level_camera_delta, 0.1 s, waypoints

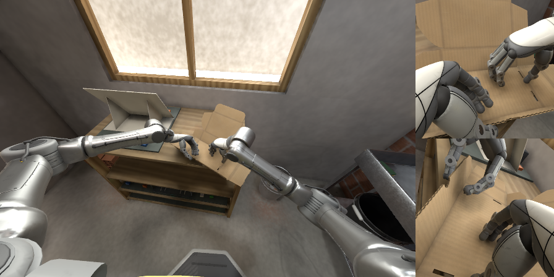R 52 597 458, -3 100 -2, -69 -1 72, 57, tips 12 13 134, 24 81 135, 7 91 135, -11 91 131. L -75 567 450, 43 78 -46, -57 -16 -81, 27, tips 15 -27 134, 25 -70 135, 6 -70 136, -11 -71 131. Base. Head 3 45. Camera 1396, 0 71 71, 100 0 0

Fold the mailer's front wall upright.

R500507498498501500482t500511499i500502500m500496500r500500500 L501501504498501502495t501499500i500505500m500505500r500504500 B500500500 E498500
